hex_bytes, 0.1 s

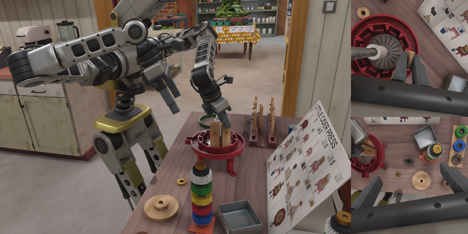R -17 268 708, 43 90 -1, -3 0 -100, 110. L 154 431 878, 40 90 15, 34 0 -94, 11. Base. Camera 1394, -2 41 91, 100 6 0

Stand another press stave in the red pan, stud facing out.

800800800800800800000800800800800800800C84800800800
